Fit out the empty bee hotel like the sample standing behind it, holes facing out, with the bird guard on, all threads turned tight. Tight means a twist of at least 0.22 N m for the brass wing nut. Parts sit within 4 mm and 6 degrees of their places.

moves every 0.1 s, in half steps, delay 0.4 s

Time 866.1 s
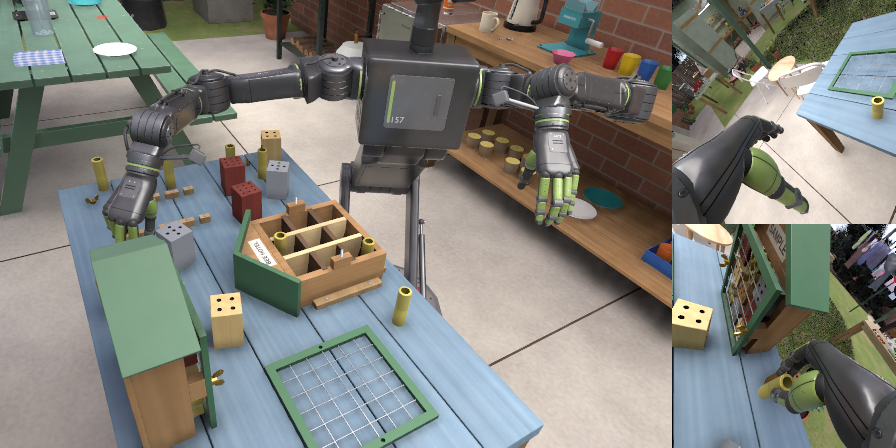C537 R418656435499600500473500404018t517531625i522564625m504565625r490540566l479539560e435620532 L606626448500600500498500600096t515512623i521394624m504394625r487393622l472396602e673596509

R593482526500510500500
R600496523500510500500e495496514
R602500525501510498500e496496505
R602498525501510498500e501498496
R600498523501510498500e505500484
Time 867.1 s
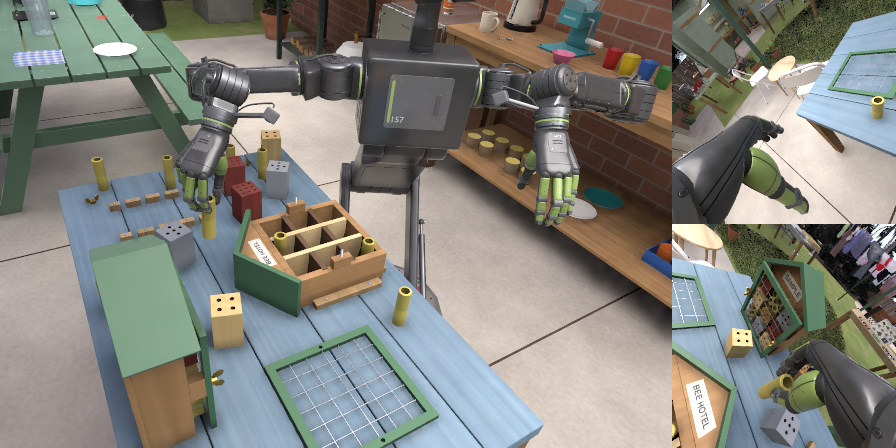C537 R453640448500600499459499409018t517531625i522564625m503565625r490540566l479539560e433615538 L606626448500600500498500600096t515512623i521394624m504394625r487393622l472396602e673596509

R585504520501508498500
R562510514500506500500
R537516511500504500500
R520516507
R509512504501500498500
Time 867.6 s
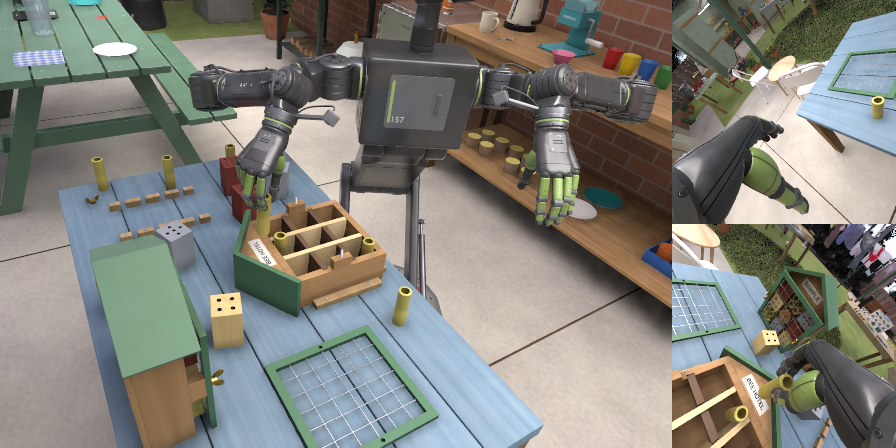C537 R479641454500600500451500413018t517531625i522564625m503565625r490540566l479539560e437615527 L606626448500600500498500600096t515512623i521394624m504394625r487393622l472396602e673596509

R503506502
R502504501
hold
hold
R500498503
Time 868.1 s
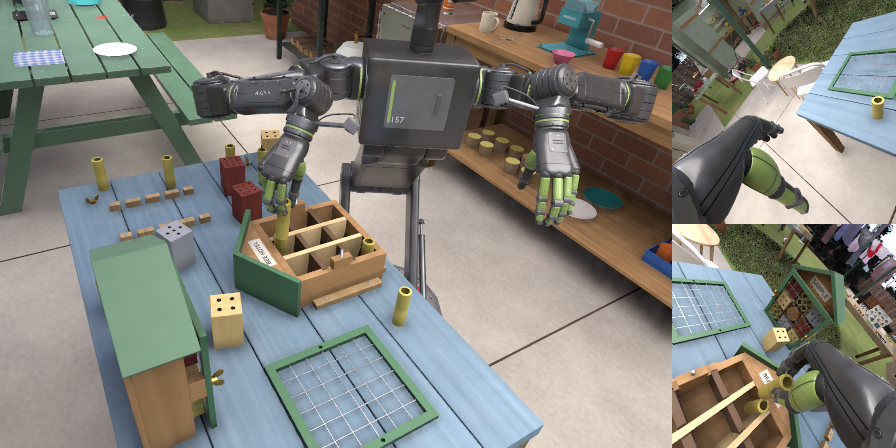C537 R487645455500600500449500414018t517531625i522564625m503565625r490540566l479539560e440617521 L606626448500600500498500600096t515512623i521394624m504394625r487393622l472396602e673596509

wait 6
R499498502
hold
hold
hold
R510508503497500498500
R518520503495500494500
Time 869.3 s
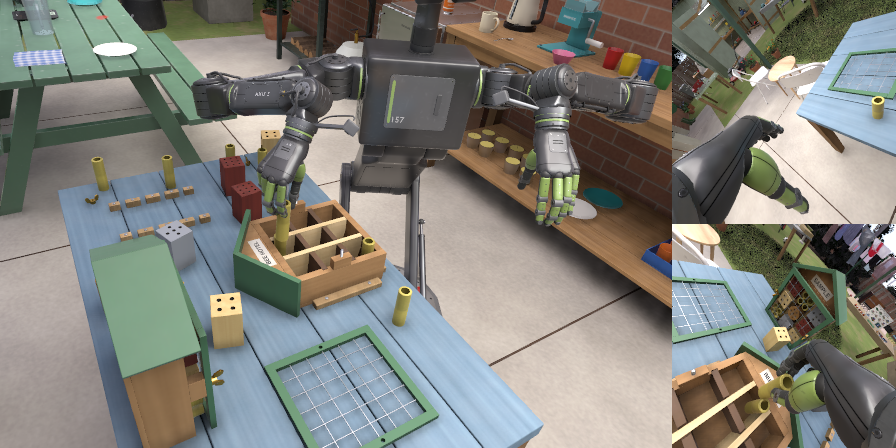C537 R486645455500600500449500414018t517531625i522564625m503565625r490540566l479539560e440617521 L606626448500600500498500600096t515512623i521394624m504394625r487393622l472396602e673596509

R512530504
R501534508
R500530507e494504511
R499526504e497502508
R500514503
R500504503
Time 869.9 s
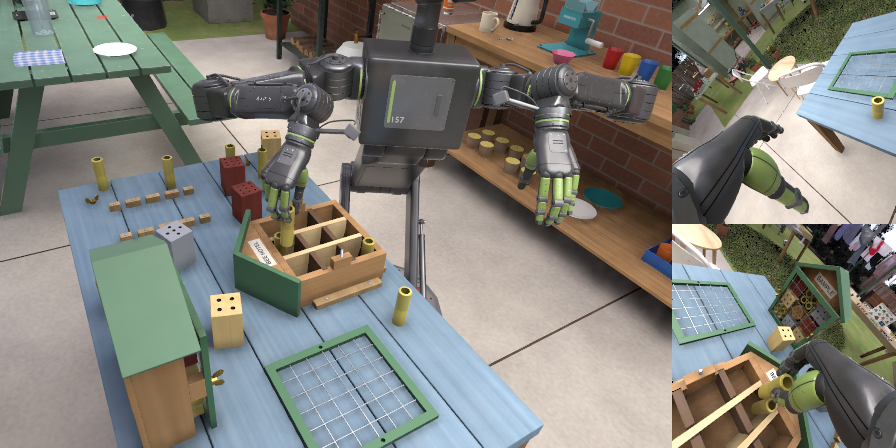C537 R489650456503600498449500414018t517531625i522564625m503565625r490540566l479539560e440619522 L606626448500600500498500600096t515512623i521394624m504394625r487393622l472396602e673596509

hold
hold
R498516499
R498538496501498498500
R498552496
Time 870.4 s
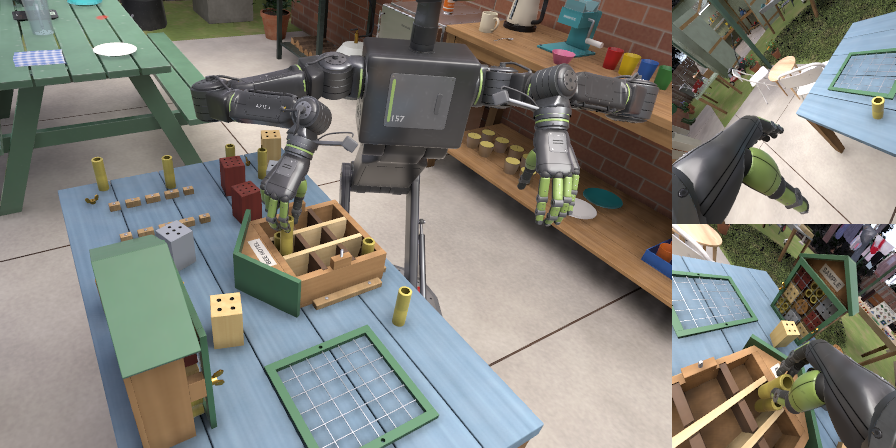C537 R488656456503600498449500414018t517531625i522564625m503565625r490540566l479539560e439620524 L606626448500600500498500600096t515512623i521394624m504394625r487393622l472396602e673596509

R500554497
R498548499
R500538500
R500520503
R500506503
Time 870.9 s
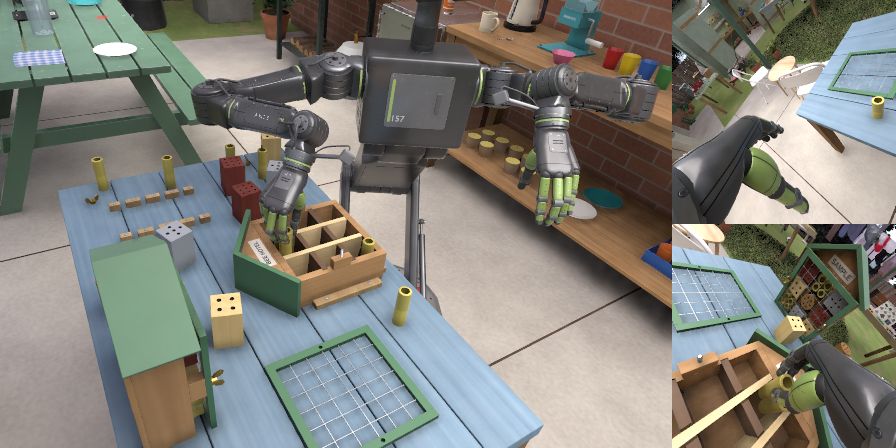C537 R488664455504600499450501414018t517531625i522564625m503565625r490540566l479539560e439622525 L606626448500600500498500600096t515512623i521394624m504394625r487393622l472396602e673596509

hold
Rt497503499i499502501m501499501
hold
Rt499501500i500501500
R500500500t501500500m499501499
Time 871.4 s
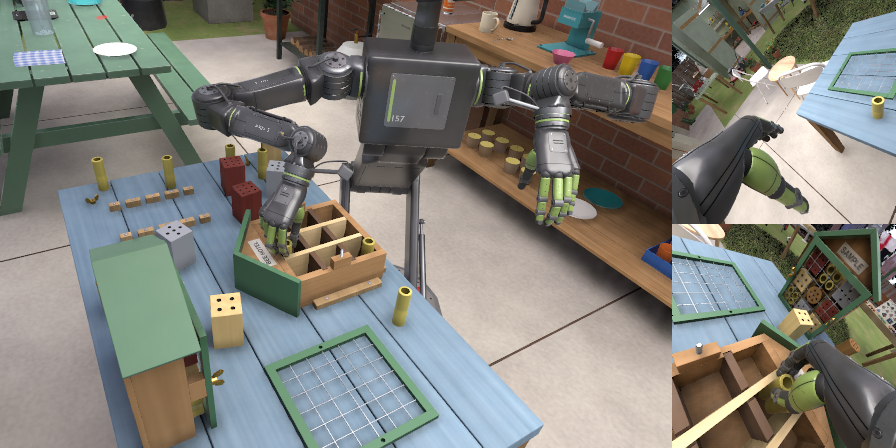C537 R488671455504600499450501414018t517531625i522563625m504565625r490540566l479539560e439625526 L606626448500600500498500600096t515512623i521394624m504394625r487393622l472396602e673596509

Rt501498500i501502499m499503499
Rt501497500i500504500m499506500
Rt500482498i501517500m501519500
Rt499474499i501528500m501527501
Rt499480499i502531498m502532499
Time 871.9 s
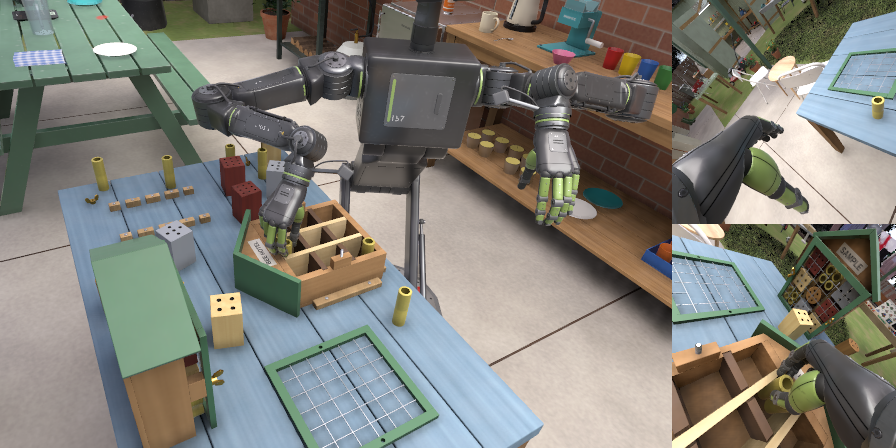C537 R488671455504600499450501414022t516528626i521565625m504566625r490540566l479539560e439625526 L606626448500600500498500600096t515512623i521394624m504394625r487393622l472396602e673596509

Ri502515499m503526498
Rt499498500i501499500m504518497
Ri500493501
Ri500494501m500490502
R500492503m499484503
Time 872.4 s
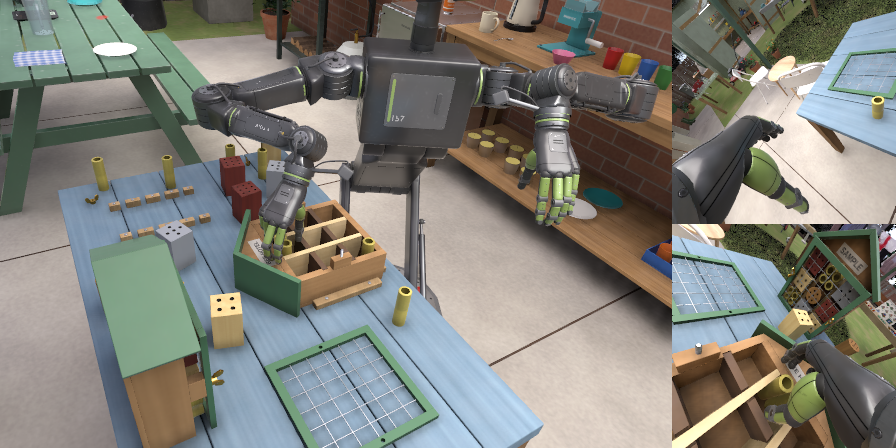C537 R488671455504600498450500414075t516505625i523595625m505595625r490540566l479539560e439625526 L606626448500600500498500600096t515512623i521394624m504394625r487393622l472396602e673596509

R498472503500498500500m498484503
R488452503500492500500m499491501
R453462509500468500500
R417484517499446502500m500499500
R399496521499436502500
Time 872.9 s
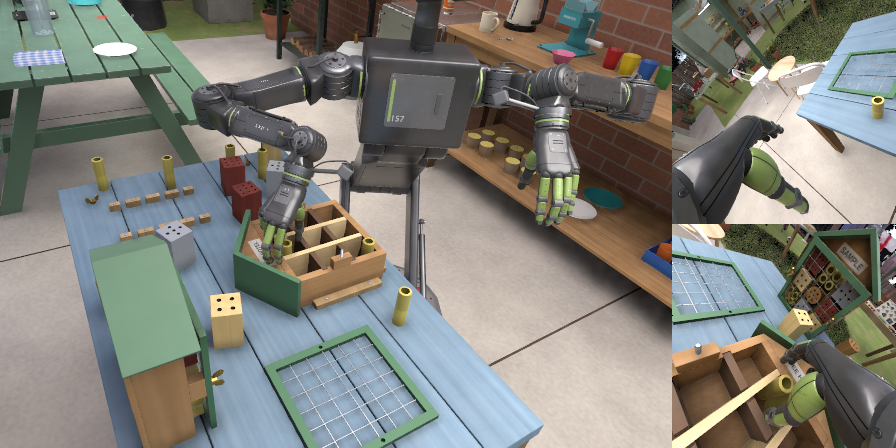C537 R488670455504600499450501414073t515504625i524590626m507595625r490540566l479539560e439625526 L606626448500600500498500600096t515512623i521394624m504394625r487393622l472396602e673596509

R399498521499434502500
R404496517499438502500
R411496515498442503500
R415496516498444503500e497492533
R415498516498442503500e500500517
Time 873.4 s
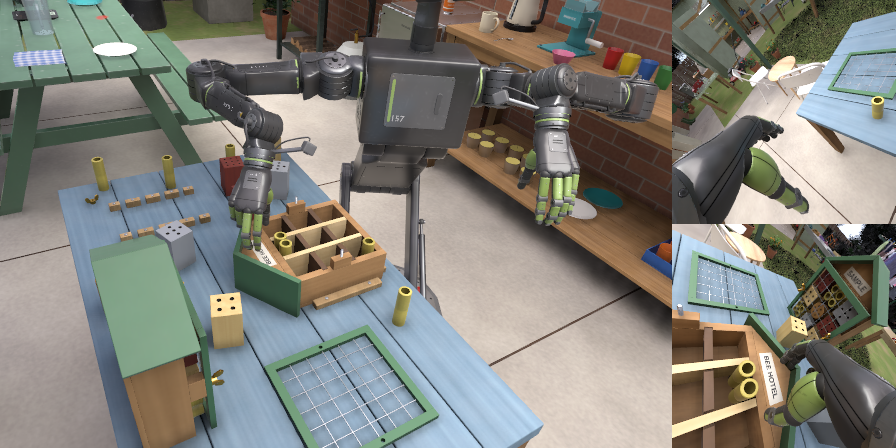C537 R470665459503600501487501401070t515504625i524589626m506589626r490540566l479539560e431618544 L606626449500600500498500600096t515512623i521394624m504394625r487393622l472396602e673596509

R415496519496442502500e501504498
R411496518496438502500
R414498518498438503500
R434496515499450502500
R454496511499466502500
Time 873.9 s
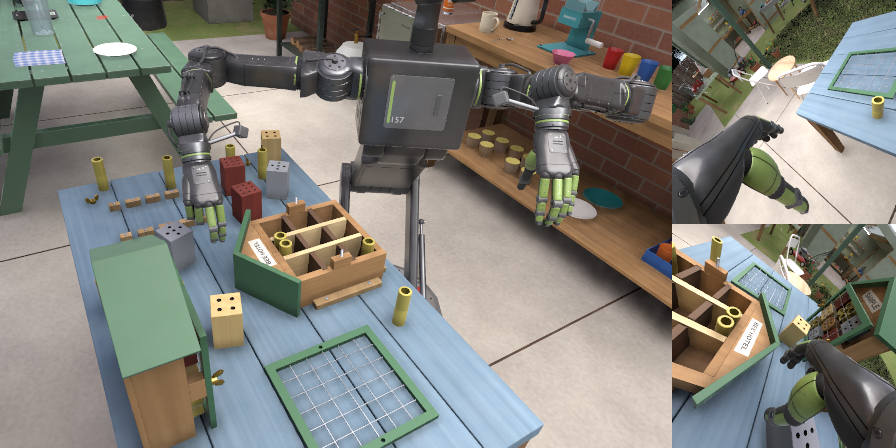C537 R445665462501600501540501408070t515504625i524589626m506589626r490540566l479539560e429613558 L606627448500600500498500600096t515512623i521394624m504394625r487393622l472396602e673597509

R477498507499482502500
R491498506499492502500
R498496503
hold
R502498501
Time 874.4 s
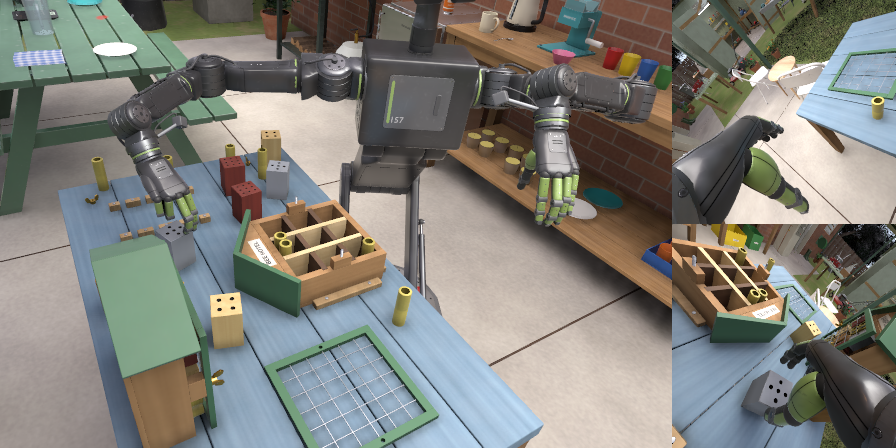C537 R427665466501600500575499433070t515504625i524589626m506589626r490540566l479539560e430616550 L606626448500600500498500600096t515512623i521394624m504394625r487393622l472396602e673597509

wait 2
R502500501m500499500
R500516497502498501500t500503500i500499500m500498500
R499536492t501516500i499492500m500492499r500500498l500500498
R499542494t500505500i500498500m500497500r500500499l501500500
R501536498t501518499i499490500m500490499r500500498l500500498e499502494
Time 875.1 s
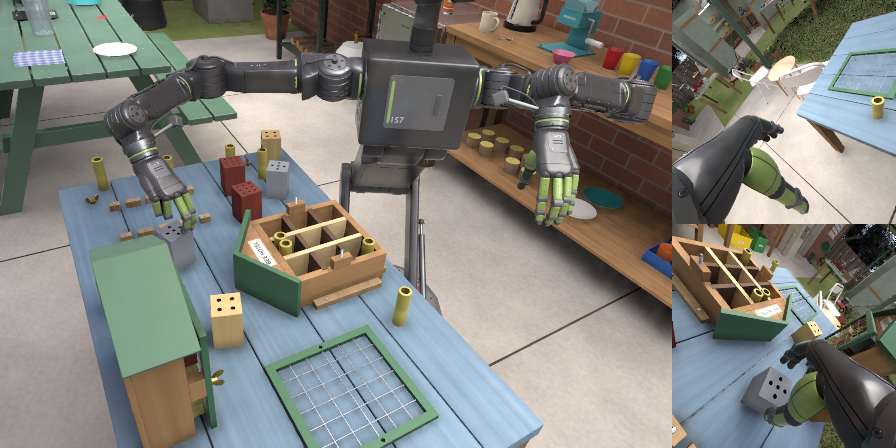C537 R426665466500600499576500435070t515504625i524589626m506589626r490540566l479539560e430617549 L606626448500600500498500600096t515512623i521394624m504394625r487393622l472396602e673597509

R502522501t500493499i500502499m500503500r500500501l500500501e499498494
Ri500502500
Rt499491499i501505499m500505500
Rt500496500i500502500r500500501
Rt500499500i500501500
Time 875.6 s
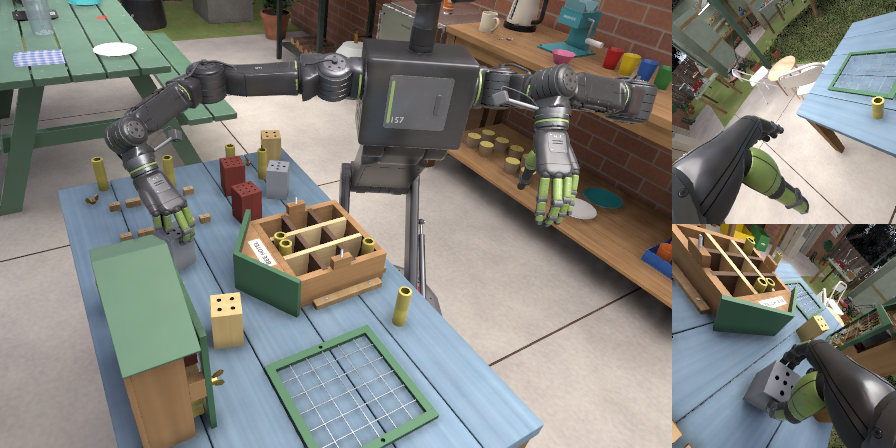C537 R426673465500600501577501436055t515514625i523584626m506583625r490540565l479539559e431618546 L606626448500600500498500600096t515512623i521394624m504394625r487393622l472396602e673596509

R502498504
hold
R503496502500498500500t501510500i498493500m498493500
R502496501t502513500i498491500m498490500
Ri498492500
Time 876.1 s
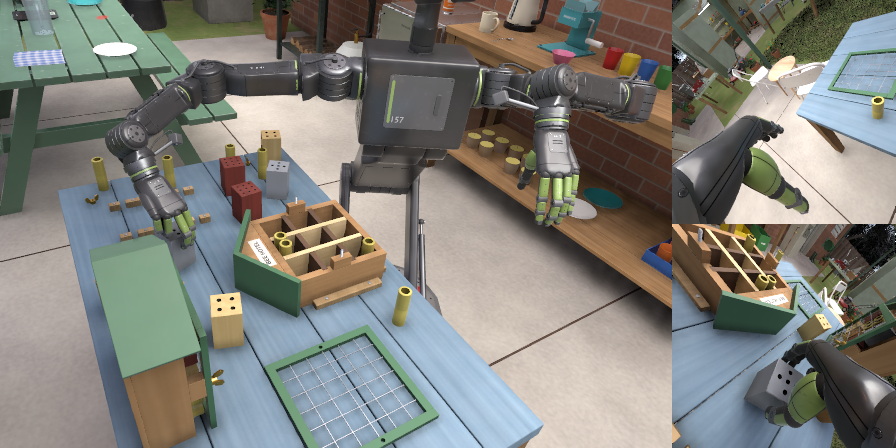C537 R426674465500600500577500436066t515506624i523587625m506587625r490540566l479539559e431618546 L606626448500600500498500600096t515512623i521394624m504394625r487393622l472396602e673596509

Rt501508500i499494500m499494500
Rt501512500i498491500m499492500
Rt501513500i498488499m499489499
Ri499486499m500487499
Ri500484498m501486497
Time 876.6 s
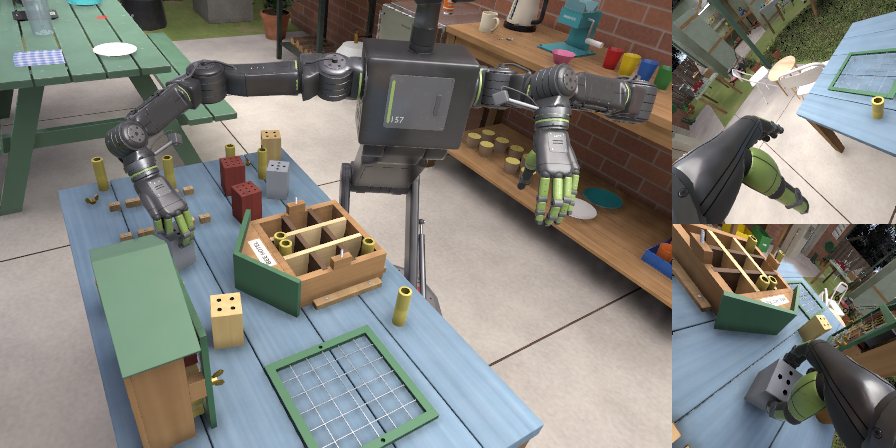C537 R426674465500600500577500436052t517514624i522581625m504581625r490540566l479539560e431618546 L606626448500600500498500600096t515512623i521394624m504394625r487393622l472396602e673596509

Rm502487496
Ri501487498m502490497
hold
hold
hold
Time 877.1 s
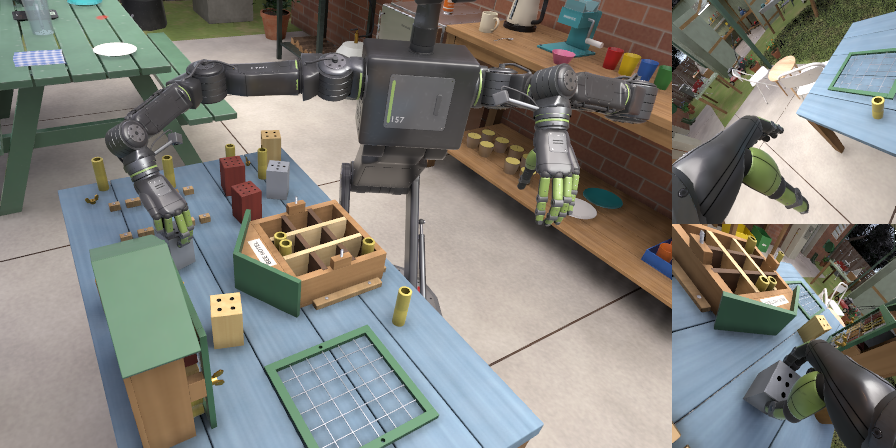C537 R426674465500600500577500436051t518511626i520577626m503576626r490540566l479539560e431618546 L606626448500600500498500600096t515512623i521394624m504394625r487393622l472396602e673596509

R502492504
R502482504
R503456502
R506428502
R512398504500498500500
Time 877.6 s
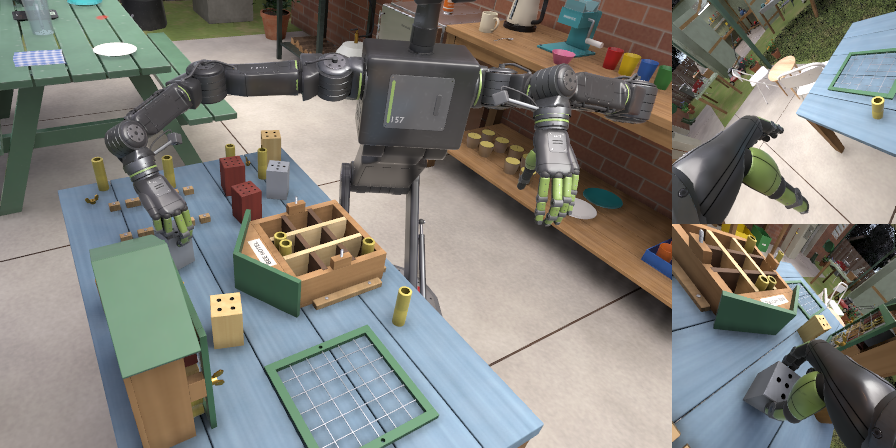C537 R426674465500600500577500436051t517510626i521576626m505576625r490540566l479539560e431618546 L606626448500600500498500600096t515512623i521394624m504394625r487393622l472396602e673596509

R521378506500494500500
R547384511500484500500
R576402515500472500500
R603438520500462500500
R620468523500456500500
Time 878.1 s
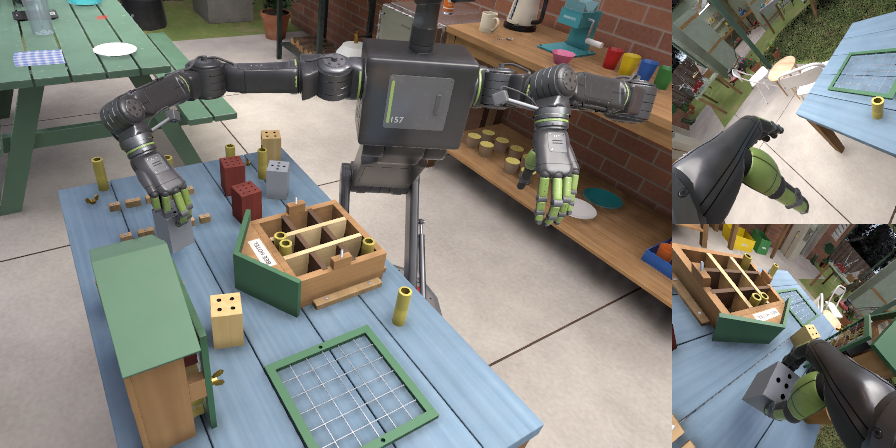C537 R427658465500600501578500437051t518510626i522576626m505575625r490540566l479539560e431616547 L606626448500600500498500600096t515512623i521394624m504394625r487393622l472396602e673596509

R626490525500452500500
R631496526500450500500
R632496525500452500500e506500469
R629496525501452498500e510498460
R629496525500452497500e514502448
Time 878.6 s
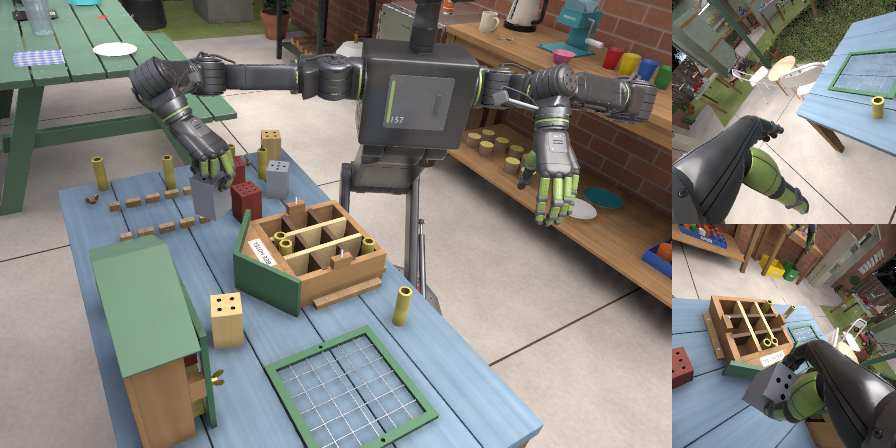C537 R451640469499600500593501464051t518509626i522576626m505575625r490540566l479539560e431614545 L606626448500600500498500600096t515512623i521394624m504394625r487393622l472396602e673596509

R629498525501452498500e520506437
R631498526500452500500e528504426
R626498525500454500500
R613502523501458498500
R594506519500466497500
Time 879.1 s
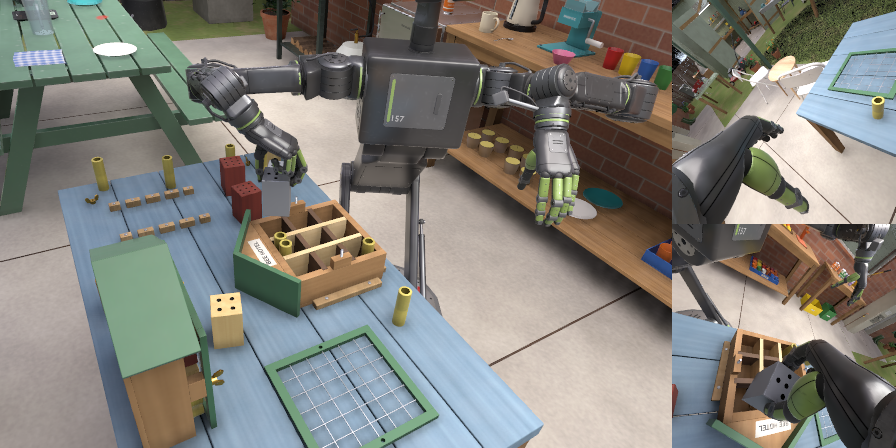C537 R485641476499600500600501508051t518509626i522576626m505575625r490540566l479539560e433615536 L606627448500600500498500600096t515512623i521394624m504394625r487393622l472396602e673596509

R565510514498476499500
R540512510500486500500
R520510507501494498500
R508508503
R503504502498498499500
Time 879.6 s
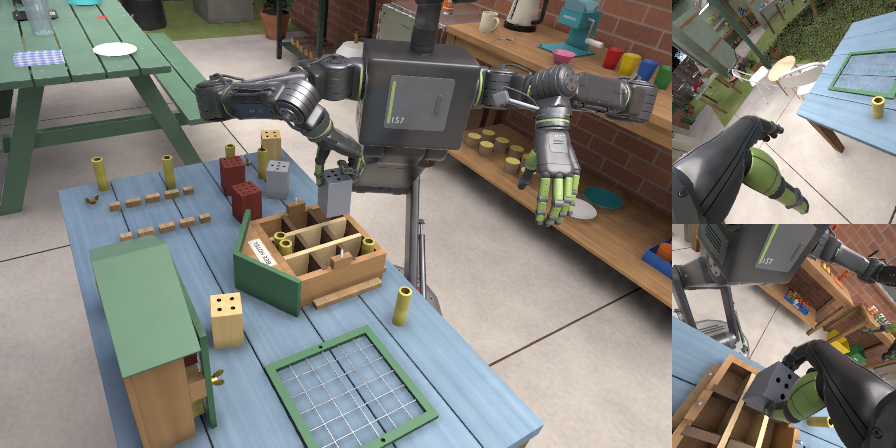C537 R514642481499600500590501545051t518510626i522576626m505575625r490540566l479539560e443617517 L606627448500600500498500600096t515512623i521394624m504394625r487393622l472396602e673596509

R502502501
R500500503500500500500
hold
hold
hold
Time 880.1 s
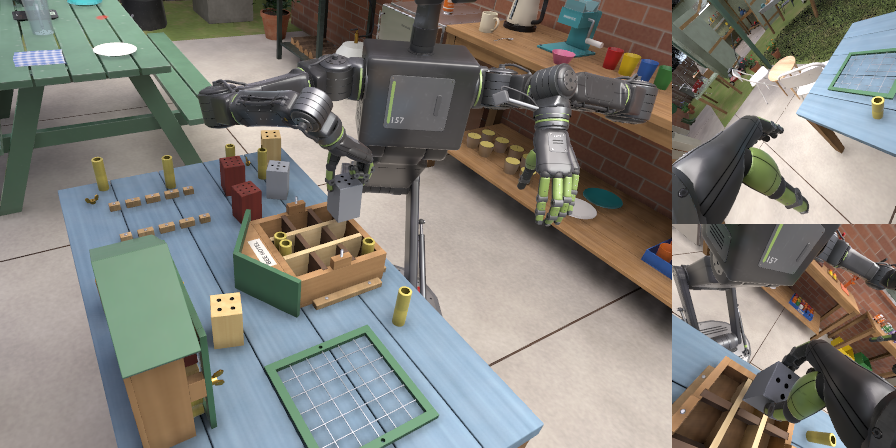C537 R518646482500600500587500549051t518509626i522576626m505575625r490540566l479539560e446618513 L606626448500600500498500600096t515512623i521394624m504394625r487393622l472396602e673596509

hold
hold
hold
R506506492498494503500
R511518486495490506500
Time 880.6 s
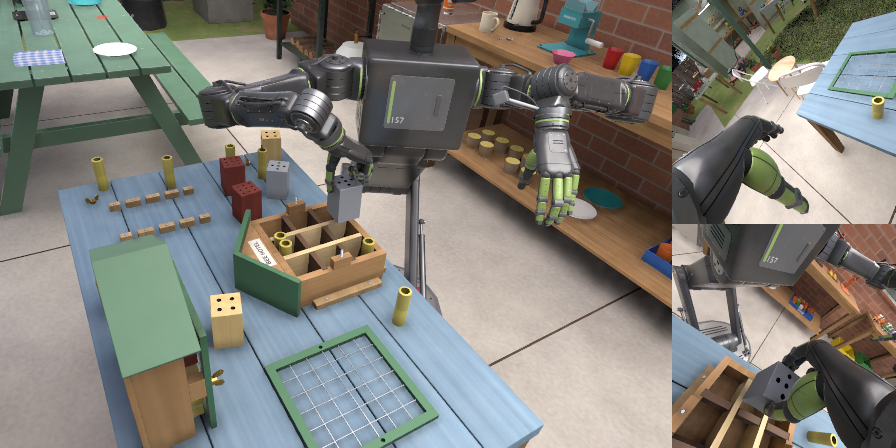C537 R518646482500600500587500549051t518509626i522576626m505575625r490540566l479539560e446619513 L606626448500600500498500600096t515512623i521394624m504394625r487393622l472396602e673596509

R508528489
R505532496
R502532501
R499526504
R499512502
hold
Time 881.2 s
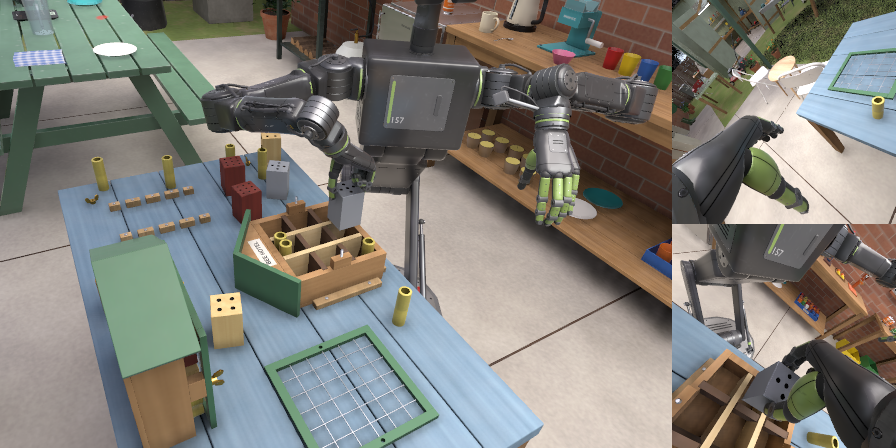C537 R519650479497600498585503553051t518509626i522576626m505575625r490540566l479539560e448620510 L606627448500600500498500600096t515512623i521394624m504394625r487393622l472396602e673596509

hold
hold
R502514504e499500502
R501536506499500502500e495504506
R499550504
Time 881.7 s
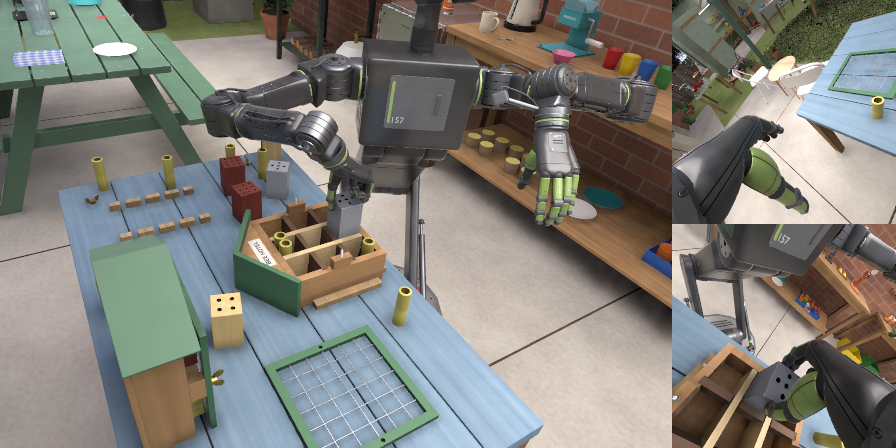C537 R519656479497600498585503553051t518509626i522576626m505575625r490540566l479539560e447623511 L606626448500600500498500600096t515512623i521394624m504394625r487393622l472396602e673596509

R499552502
R500548503
R502538501
R502518501
hold
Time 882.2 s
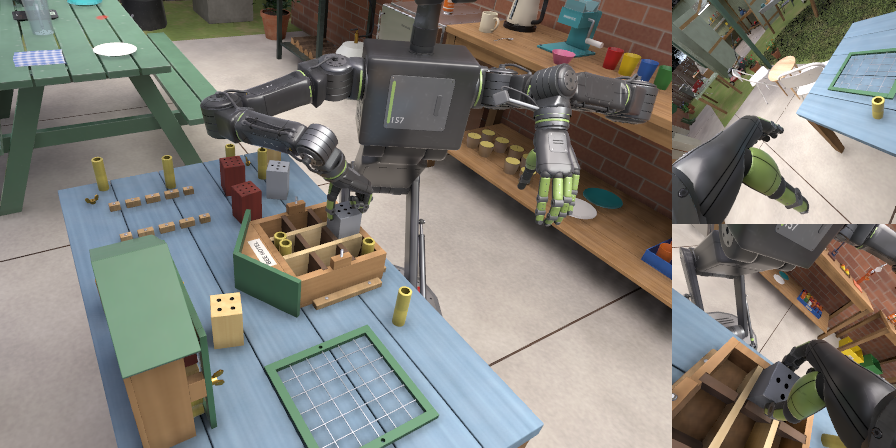C537 R519665480497600498585504553051t518509626i522576626m505575625r490540566l479539560e447624512 L606626448500600500498500600096t515512623i521394624m504394625r487393622l472396602e673596509

R499504502i498505500m498506500
Ri498508500m497509500
R499506502t500513499i499507500m498507499
R498506499t501502500i500499500m501498500
R497500498t501494500i501496500m502495500
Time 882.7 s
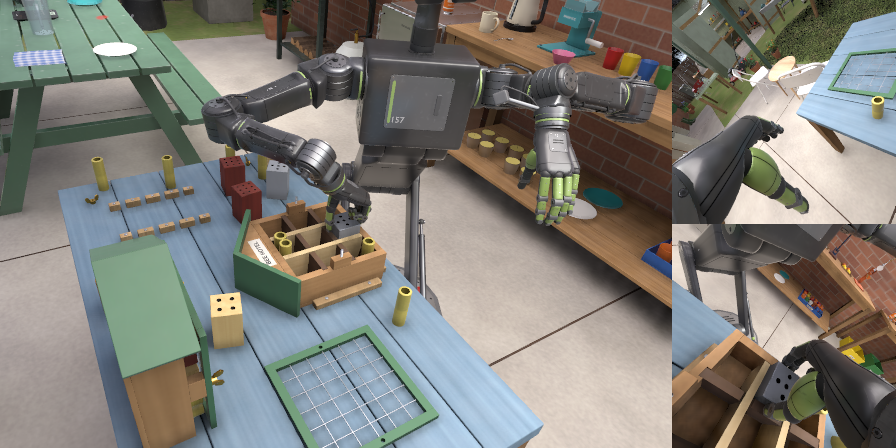C537 R519671480497600498585503553051t518509626i522575625m505575625r490540566l479539560e447627513 L606626448500600500498500600096t515512623i521394624m504394625r487393622l472396602e673596509

R496476499t501492500i501497500m502497500
R488452496499508502500t500491500i501500500m501501500
R454456478499532502500t498492499i501511500m501512500
R417476460500556500500t498496499i501512500m501513500
R399490454501568498500t498501499i501508500m501508500
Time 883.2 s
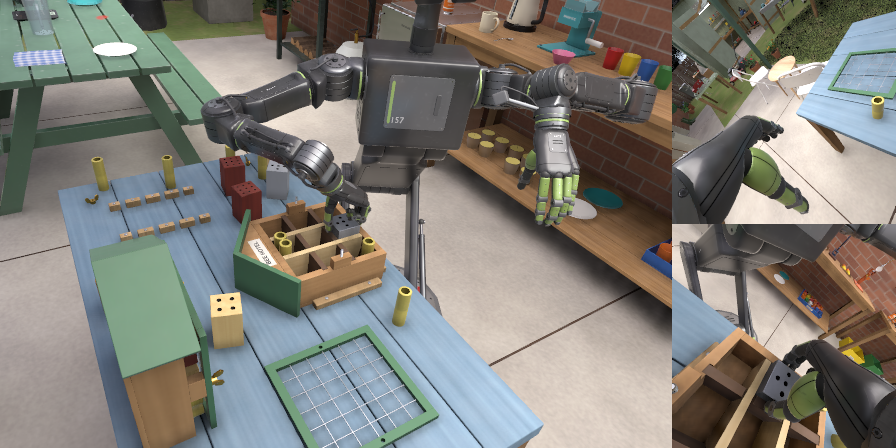C537 R518671479497600499585503553054t518510626i521580625m504579625r490540566l479539560e447627513 L606627448500600500498500600096t515512623i521394624m504394625r487393622l472396602e673597509

R399496454498570499500i501501500m501501500
R402496453498570499500t499502500e468480561
R401496452500570500500
R402496451500568500500t499500500
R403498452500568500500
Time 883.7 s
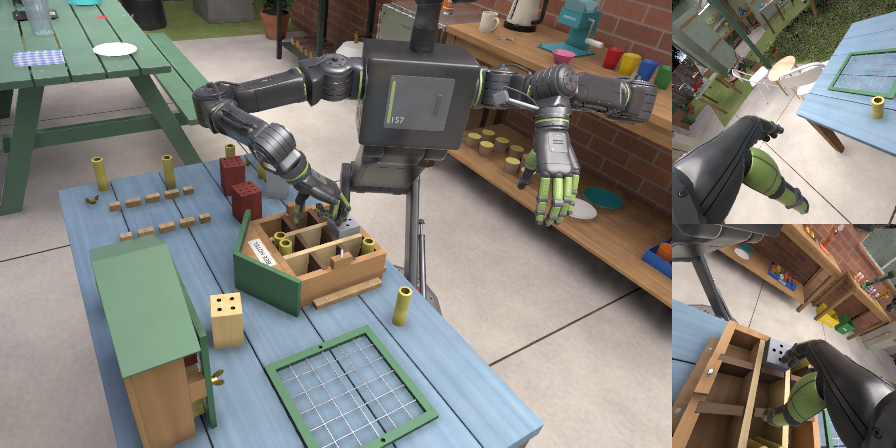C537 R501664470497600500599503514073t516503625i523591625m506592625r490540566l479539560e440623523 L606626448500600500498500600096t515512623i521394624m504394625r487393622l472396602e673596509

R402498453498570499500
R402496453497570500500
R403496452499570502500
R403496452499570502500
R405496453497570500500
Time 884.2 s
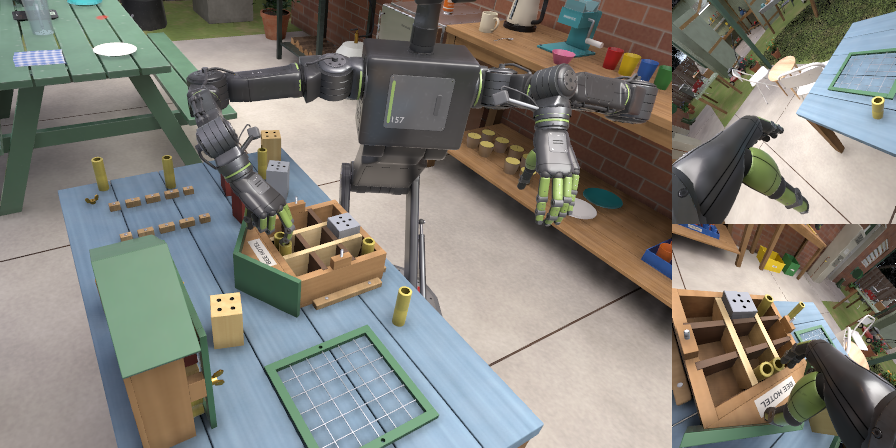C537 R474664457498600502587502451070t515504625i523590625m506590625r490540566l479539560e434620536 L606626448500600500498500600096t515512623i521394624m504394625r487393622l472396602e673596509

R405496453497568500500
R405496453498568499500
R405496450500570500500e510496470
R406496451499570502500
R406494451498570503500
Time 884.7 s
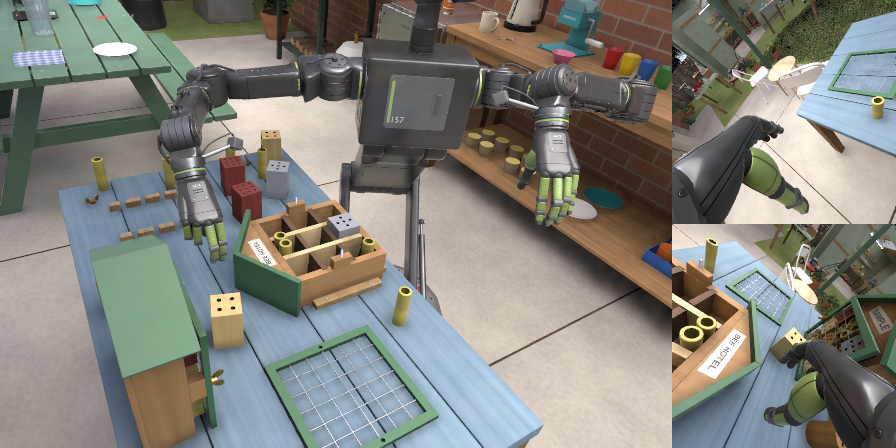C537 R447664444499600501539501408070t515504625i523590625m506590625r490540566l479539560e433619539 L606626448500600500498500600096t515512623i521394624m504394625r487393622l472396602e673596509

R408498453499570502500
R412496454499566502500
R429496461499554502500
R452496474500538503500
R475496486500522503500
